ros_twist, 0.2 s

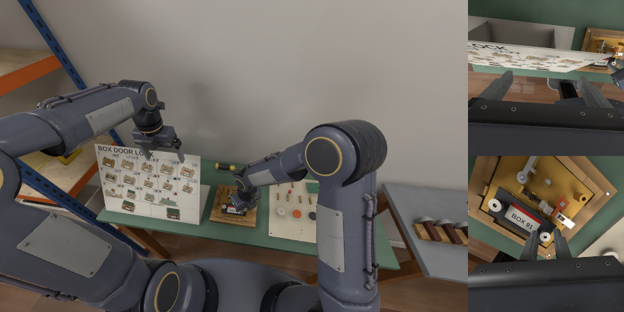R 374 14 910, 0 0 -100, 65 -76 0, 25. L 404 300 1152, 0 0 -100, 0 -100 0, 110. Base. Camera 51 13 1590, 66 10 -74, 14 -99 0

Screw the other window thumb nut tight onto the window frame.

right_twist: {linear: {x: 0.002, y: 0.001, z: -0.002}, angular: {x: 0.00, y: 0.00, z: 2.09}}
right_gripper: {position: 0.025}
left_twist: {linear: {x: 0.000, y: 0.000, z: 0.000}, angular: {x: 0.00, y: 0.00, z: 0.00}}
left_gripper: {position: 0.110}
cmd_vel: {linear: {x: 0.000, y: 0.000}, angular: {z: 0.00}}
